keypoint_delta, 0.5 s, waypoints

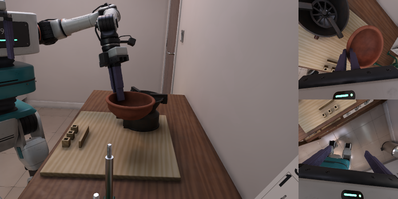R -487 138 707, 0 100 0, -56 0 -83, 128. L -89 264 773, 21 94 -27, 59 -34 -73, 12. Base. Camera 436, 2 32 95, 100 -7 0

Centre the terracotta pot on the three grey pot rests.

R500500500 L515439601502504512514496493 B500500500
